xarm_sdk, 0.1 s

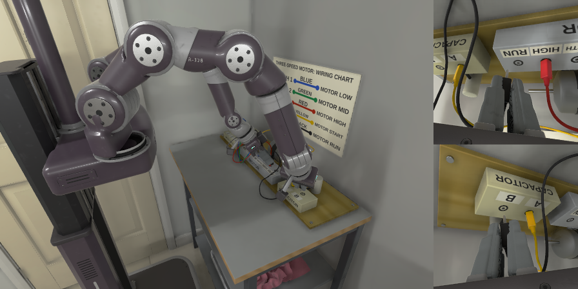R 551 -280 117, 47 31 -82, -55 84 1, 11. L 544 -107 116, 56 -25 -79, 41 91 0, 11. Base. Camera 97 -730 610, 31 82 -49, 92 -39 -6
right.set_servo_cartesian([550.7, -279.7, 117.2, 179.5, 34.6, -147.3])
right.set_gripper_position(102)
left.set_servo_cartesian([544.3, -107.3, 116.0, -179.8, 37.7, 155.7])
left.set_gripper_position(102)
base.move(0.0, 0.0, 0.0)

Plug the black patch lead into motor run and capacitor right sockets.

right.set_servo_cartesian([568.7, -273.2, 102.2, 179.4, 36.9, -146.5])
right.set_gripper_position(0)
left.set_servo_cartesian([565.2, -104.7, 102.0, -179.6, 40.0, 157.6])
left.set_gripper_position(0)
base.move(0.0, -0.1, 0.0)
